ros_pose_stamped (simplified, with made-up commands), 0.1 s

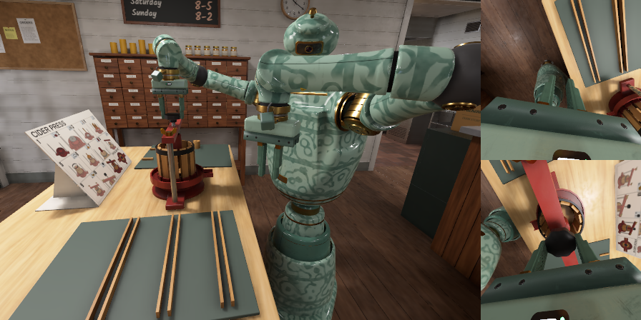R 505 -205 291, 0 0 -100, 89 -46 0, 53. L 417 242 228, 0 0 -100, 53 -85 0, 22. Base. Camera 726 628 442, -48 -80 -36, -86 51 2
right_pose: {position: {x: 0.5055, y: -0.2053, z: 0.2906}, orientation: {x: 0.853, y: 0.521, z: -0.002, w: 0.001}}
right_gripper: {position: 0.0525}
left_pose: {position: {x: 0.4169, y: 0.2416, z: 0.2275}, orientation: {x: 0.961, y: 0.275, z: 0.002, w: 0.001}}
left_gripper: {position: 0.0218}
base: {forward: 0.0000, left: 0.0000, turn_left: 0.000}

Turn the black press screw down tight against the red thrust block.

right_pose: {position: {x: 0.5051, y: -0.2035, z: 0.2901}, orientation: {x: 0.954, y: 0.299, z: 0.002, w: 0.001}}
right_gripper: {position: 0.0426}
left_pose: {position: {x: 0.4164, y: 0.2418, z: 0.2276}, orientation: {x: 0.961, y: 0.275, z: 0.002, w: 0.002}}
base: {forward: 0.0001, left: 0.0000, turn_left: 0.000}
